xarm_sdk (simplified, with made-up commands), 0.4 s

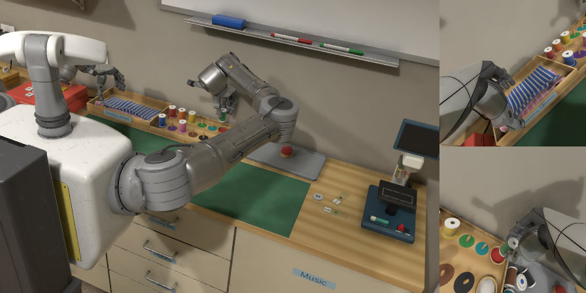R 778 -82 104, 12 -2 -99, 99 -7 12, 20, tips 16 32 134, 25 68 136, 6 69 135, -11 64 132. L 672 339 118, 13 -3 -99, -96 23 -14, 77, tips 11 -4 134, 25 -97 135, 6 -98 135, -12 -98 131. Base. Camera -465 -562 851, 77 30 -56, 40 -91 7
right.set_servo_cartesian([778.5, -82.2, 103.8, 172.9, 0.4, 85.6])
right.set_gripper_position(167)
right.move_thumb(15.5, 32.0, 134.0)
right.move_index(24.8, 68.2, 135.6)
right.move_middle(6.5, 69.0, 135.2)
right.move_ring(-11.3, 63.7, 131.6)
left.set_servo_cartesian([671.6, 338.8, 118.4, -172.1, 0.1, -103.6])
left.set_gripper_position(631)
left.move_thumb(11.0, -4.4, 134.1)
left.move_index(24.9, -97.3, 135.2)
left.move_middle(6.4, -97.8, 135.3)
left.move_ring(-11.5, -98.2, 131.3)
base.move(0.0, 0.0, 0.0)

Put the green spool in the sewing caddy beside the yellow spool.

right.set_servo_cartesian([789.4, -8.5, 91.2, 172.7, 0.0, 87.2])
right.set_gripper_position(41)
right.move_thumb(15.5, 44.9, 130.5)
right.move_index(23.8, 60.7, 133.1)
right.move_middle(6.5, 65.5, 134.1)
right.move_ring(-11.3, 63.8, 131.6)
left.set_servo_cartesian([671.6, 339.1, 118.3, -172.1, 0.1, -103.7])
left.set_gripper_position(629)
left.move_thumb(10.9, -5.0, 133.3)
left.move_index(24.8, -96.9, 135.1)
left.move_middle(6.4, -97.9, 135.3)
left.move_ring(-11.5, -98.4, 131.3)
base.move(0.1, -0.2, 0.0)
